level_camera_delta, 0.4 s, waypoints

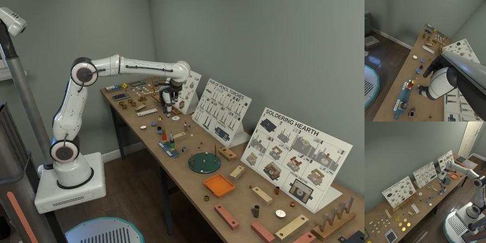R -127 606 1239, -10 99 -5, -37 1 93, 18, tips 21 38 177, 22 95 178, 9 61 103, -14 57 93, -31 56 84. Base. Camera 827, -3 48 88, 100 7 0

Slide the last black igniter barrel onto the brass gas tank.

R449553642500443500499t500500500i500500501m499501502l500500500 B500500500
